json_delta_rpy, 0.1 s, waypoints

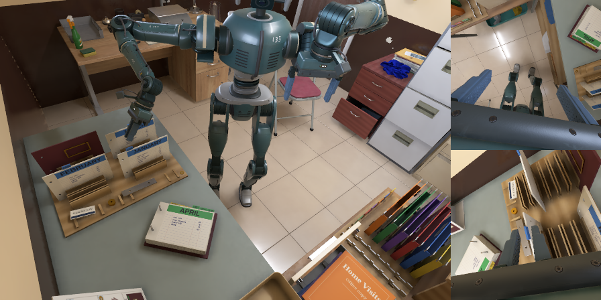R 394 -488 209, 50 -42 -76, -83 -48 -28, 20. L 492 86 489, 0 0 -100, 0 -100 0, 110. Base. Camera 1090 -203 889, -68 8 -73, 4 100 8

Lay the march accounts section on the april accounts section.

{"right": {"position": {"x": -67.8, "y": -43.6, "z": 0.3}, "rotation": {"roll": -1.7, "pitch": 13.1, "yaw": 3.7}}, "left": {"position": {"x": 0.1, "y": 0.1, "z": -0.2}}, "base": {"forward": -0.5, "left": -0.4, "turn_left": 0.0}}
